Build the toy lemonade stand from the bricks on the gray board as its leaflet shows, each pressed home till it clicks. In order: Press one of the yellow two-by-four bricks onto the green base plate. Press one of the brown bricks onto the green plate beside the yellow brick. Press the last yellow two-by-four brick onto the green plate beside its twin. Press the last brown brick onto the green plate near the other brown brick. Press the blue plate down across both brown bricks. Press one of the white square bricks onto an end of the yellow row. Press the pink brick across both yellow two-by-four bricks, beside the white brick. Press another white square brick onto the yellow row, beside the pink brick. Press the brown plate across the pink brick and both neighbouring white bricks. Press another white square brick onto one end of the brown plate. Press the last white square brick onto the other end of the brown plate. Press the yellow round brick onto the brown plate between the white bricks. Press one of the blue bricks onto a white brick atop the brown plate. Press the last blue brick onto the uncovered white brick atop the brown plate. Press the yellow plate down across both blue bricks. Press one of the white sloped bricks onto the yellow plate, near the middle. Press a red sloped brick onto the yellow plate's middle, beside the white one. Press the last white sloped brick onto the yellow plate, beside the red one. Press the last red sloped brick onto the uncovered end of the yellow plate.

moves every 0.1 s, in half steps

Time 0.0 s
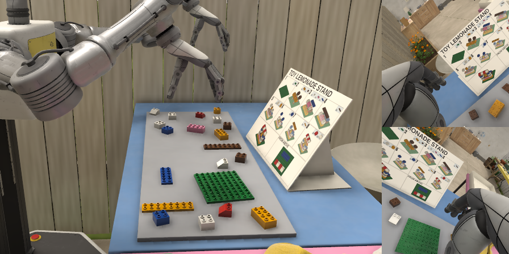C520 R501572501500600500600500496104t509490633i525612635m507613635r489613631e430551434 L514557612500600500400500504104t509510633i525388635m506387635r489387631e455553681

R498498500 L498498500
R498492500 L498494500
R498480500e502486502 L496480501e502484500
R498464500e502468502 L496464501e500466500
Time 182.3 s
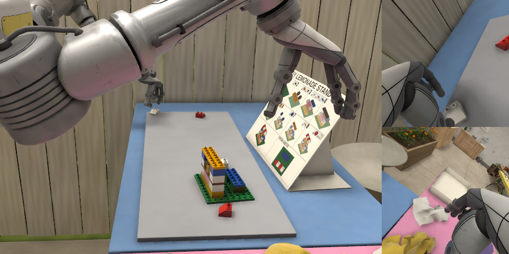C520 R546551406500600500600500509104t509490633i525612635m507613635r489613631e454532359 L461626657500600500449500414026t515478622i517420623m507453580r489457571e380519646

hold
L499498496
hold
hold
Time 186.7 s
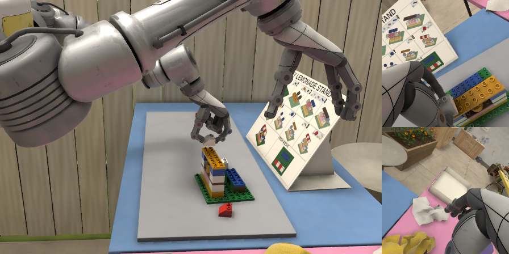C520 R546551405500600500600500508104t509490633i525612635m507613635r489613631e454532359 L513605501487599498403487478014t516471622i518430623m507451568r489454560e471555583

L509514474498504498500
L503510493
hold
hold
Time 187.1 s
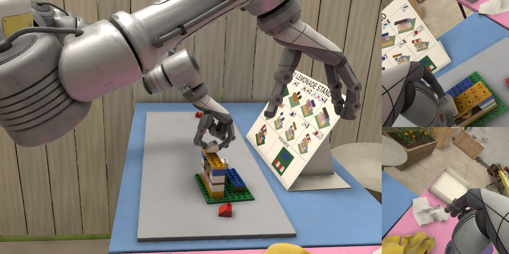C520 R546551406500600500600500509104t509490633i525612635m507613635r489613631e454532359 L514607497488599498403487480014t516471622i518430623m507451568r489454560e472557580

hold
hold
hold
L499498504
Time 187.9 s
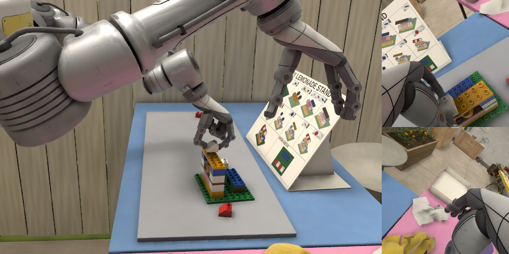C520 R546551405500600500600500508104t509490633i525612635m507613635r489613631e453532359 L514607497488599497403488480014t516471622i518430623m507451568r489454560e472557581

L498500500495492497500
L498500502492486493500
L498504502495490495500
L498506502
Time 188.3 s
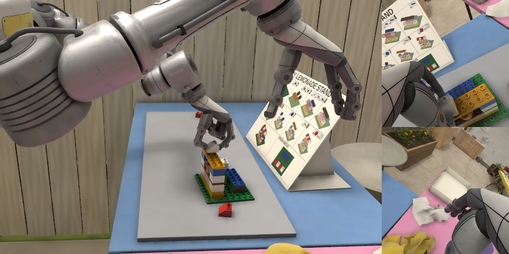C520 R546551405500600500600500508104t509490633i525612635m507613635r489613631e454532359 L515608497491599493404489474014t516471622i518430623m507451568r489454560e471559581

L498508500
L496508501
L497506503
L498504502
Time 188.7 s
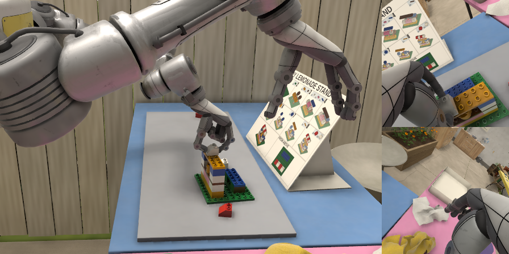C520 R546551405500600500600500509104t509490633i525612635m507613635r489613631e454532359 L514610497491599493404490474014t516471622i518430623m507451568r489454560e470560581

L498504502
hold
hold
L498510502499500506500t502489497i501507498
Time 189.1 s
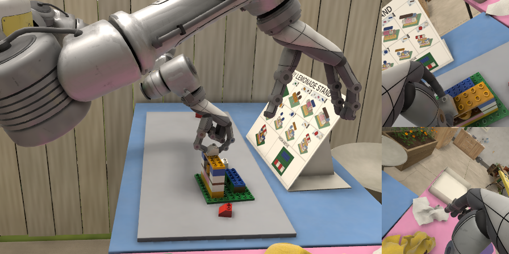C520 R546551405500600500600500508104t509490633i525612635m507613635r489613631e454532359 L514610497491599493404490474015t516471622i518430623m507451568r489454560e470561581

L500518502497500513500t503483495i502512495m500500501r500500501
L500522502t503481494i502514494
L498520502499500504500t503481494m500500499
Lt502481495i503515494m500500499
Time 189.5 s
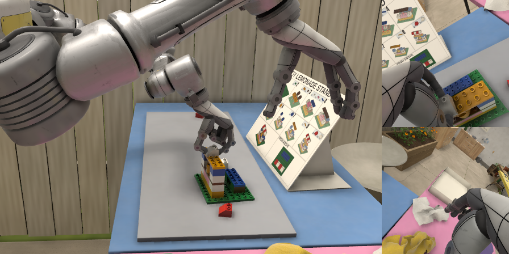C520 R546551405500600500600500509104t509490633i525612635m507613635r489613631e454532359 L515611497486599491405484474015t516472621i518431622m507451568r489454561e470561581

Lt501485497i502511497r500500499
L497510503t500495499i500504499m500500501r500500499
L496504501t500500501i499500500r500500501
L497498503t500501500i500499500r500500501
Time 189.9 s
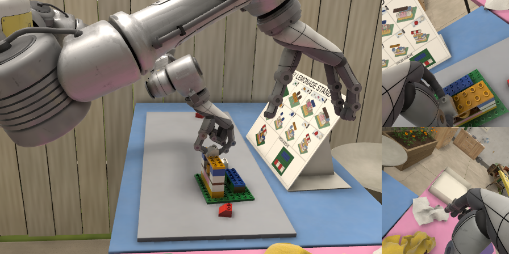C520 R546551405500600500600500508104t509490633i525612635m507613635r489613631e454532359 L515611497485599491405483474015t516473621i518431621m507451568r489454560e470561580

L496494501t500501500i500498500
Lt500501500i500498500
Lt499503500i499496500
L497496503t499505500i499493501m500501503r500501503
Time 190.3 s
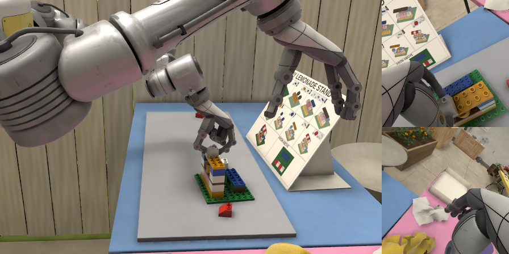C520 R546551405500600500600500509104t509490633i525612635m507613635r489613631e454532359 L515611497485598492405483474019t516474622i518428622m507451569r489454561e470561580

Lt499504500i499493501m500501507r500501505
Li499495501m500502508r500502507
L498496502m500500506
L498482500i500499501m500500505r500501504e505484497
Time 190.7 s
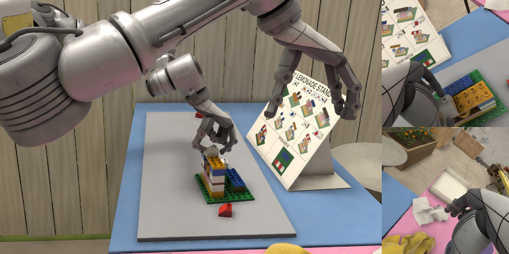C520 R546551405500600500600500508104t509490633i525612635m507613635r489613631e454532359 L515611497485598492405483474025t515478622i517421623m507453576r489456567e470561581

L499466494502502498500r500501503
L503462469503510495500
L509468437503520493500r500500501
L515496411504528489500t500500501
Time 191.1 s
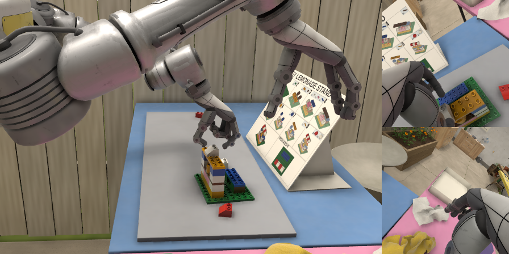C520 R546551406500600500600500508104t509490633i525612635m507613635r489613631e453532359 L516604490487599494403486481026t515478622i517420624m507453580r489457571e474556575

L517526398505532485500e517504418
L517546398503532485500e511514418
L514558407501528485500e502526424
L511566430499522488500
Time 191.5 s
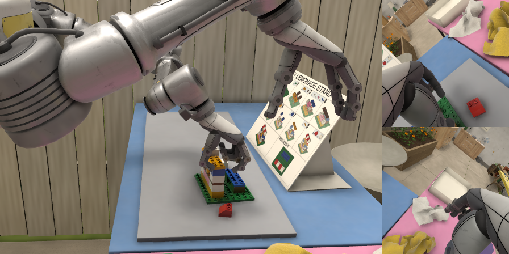C520 R546551405500600500600500508104t509490633i525612635m507613635r489613631e454532359 L520613468496600500400496503025t515478623i517420624m507453580r489457571e476558557

L505570456498516490500
L502558479
L499538496
L497518503
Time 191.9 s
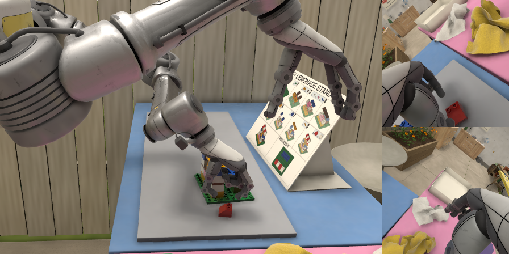C520 R546551405500600500600500509104t509490633i525612635m507613635r489613631e454532359 L522625462500600500401500511025t515478623i517420624m507453580r489457571e474565552

L497504503500500498500
hold
hold
hold
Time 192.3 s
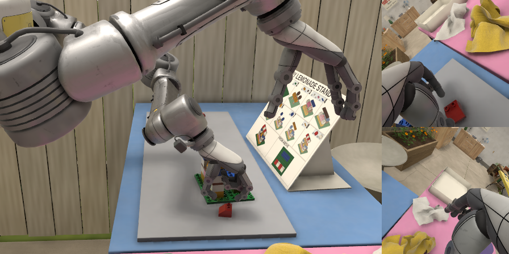C520 R546551405500600500600500508104t509490633i525612635m507613635r489613631e454532359 L522626462500600500401500511025t515478623i517420624m507453580r489457571e474566552

L500518502
L500538502e494516491
L498538500
L496530501t500498500i500502500
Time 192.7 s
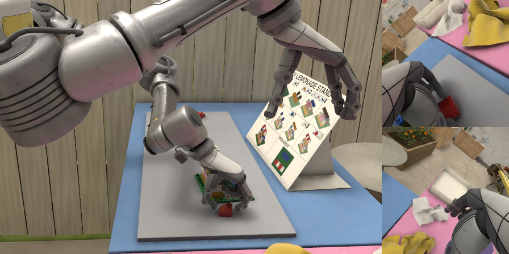C520 R546551405500600500600500508104t509490633i525612635m507613635r489613631e454532359 L522632462500600500401500511025t515478623i517420624m507453580r489457571e473568551

L497518503t501495500i500505500
L498506502t502492500i501508500
Lt502490500i501510500
Lt500498499i500502499
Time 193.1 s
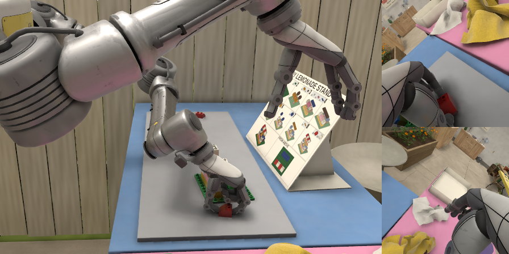C520 R546551405500600500600500509104t509490633i525612635m507613635r489613631e454532359 L522635462500600500401500511015t516471623i517428624m507453580r489457571e472570550

Lt500496498i500504498m500500498r500500498
Lt500493498i501507497m500500496r500500497
Lt500493498r500500497
L496490501t500492498i501507498m500500497r500500497
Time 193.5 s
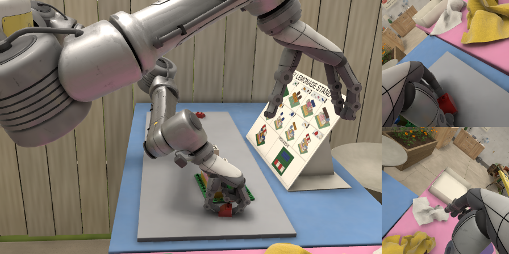C520 R546551405500600500600500508104t509490633i525612635m507613635r489613631e454532359 L522635462500600500401500510014t516471622i518429623m507453576r489456568e472570551

L496480501t500492498m500500497r500500497
L498462502t500492498m500500497r500500497
L498442502t500492498m500500497r500499497
L497418507t500492498m500500497r500499497e516454509
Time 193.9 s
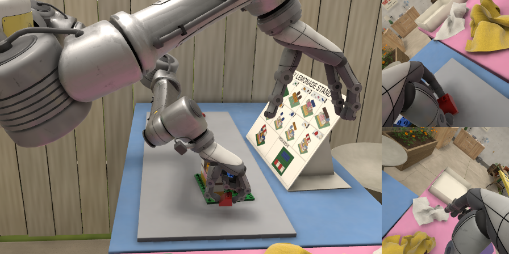C520 R546551405500600500600500509104t509490633i525612635m507613635r489613631e454532359 L522627462501600500401501511014t516471622i518429623m507453573r489456565e473567552

L497402513500496502500e519442512
L493396526501492506500t500492498m500500497r500499497e516442519
L489406545502486508500e512448528
L485434571500476510500
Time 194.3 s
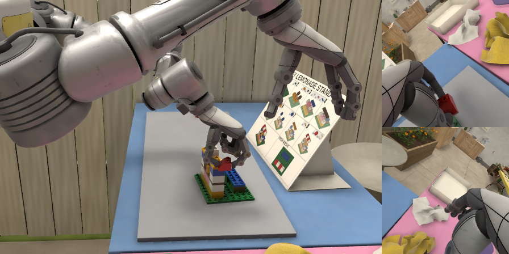C520 R546551405500600500600500509104t509490633i525612635m507613635r489613631e454532359 L520605469497600499400497502013t516471622i518429623m507453569r489455561e477555557

L481466590499470513500t500492498m500499498r500499499
L481498590501472514500
L484518577501476512500
L488524550500482508500e491512526
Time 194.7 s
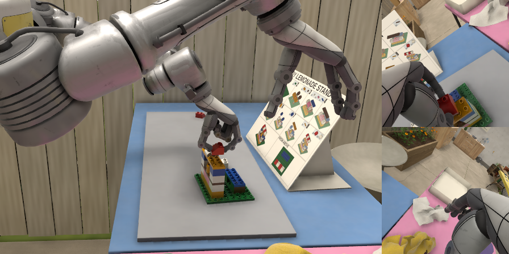C520 R546551406500600500600500509104t509490633i525612635m507613635r489613631e454532359 L517605487489599497402489483014t516470623i518429623m507452567r489454560e475556570

L493522524
L496512509502498502500
L497504505502498502500
L497500503
